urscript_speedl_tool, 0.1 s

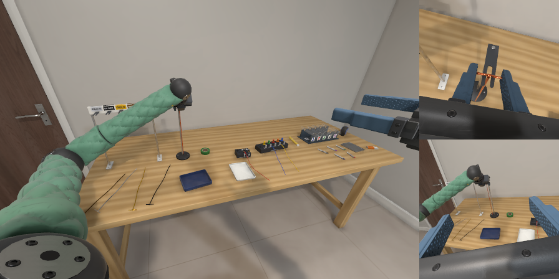R 267 98 296, -55 7 83, 83 -5 55, 110. L -161 289 865, -21 63 75, 96 0 27, 34. Camera 630, 0 49 87, 100 0 0

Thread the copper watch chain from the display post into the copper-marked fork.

speedl(in_tool([0.000, 0.000, 0.000, 0.00, 0.00, 0.00]), a=5) # right
rq_move(0) # right
speedl(in_tool([0.000, 0.000, 0.000, 0.00, 0.00, 0.00]), a=5) # left
rq_move(255) # left
